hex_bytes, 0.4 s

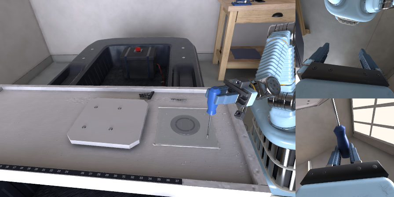R 176 337 458, -90 -20 -39, 40 -1 -92, 28. L 798 337 517, 0 100 0, 99 0 -13, 94. Camera 1298, -4 59 81, 100 7 0

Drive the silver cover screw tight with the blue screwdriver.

8058048023FE7F38D2FFF800800800800800800000
